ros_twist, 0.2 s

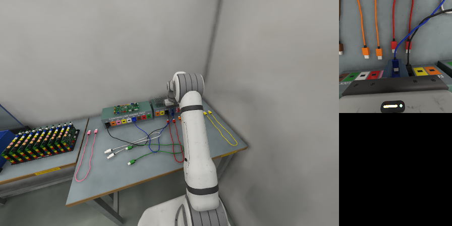R 683 -109 51, -1 0 -100, 3 100 0, 17. Base. Camera 5 125 644, 74 -23 -64, -30 -96 0

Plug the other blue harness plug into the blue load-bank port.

twist: {linear: {x: 0.032, y: 0.000, z: -0.003}, angular: {x: -0.01, y: -0.04, z: 0.00}}
gripper: {position: 0.000}
cmd_vel: {linear: {x: 0.000, y: 0.000}, angular: {z: 0.00}}
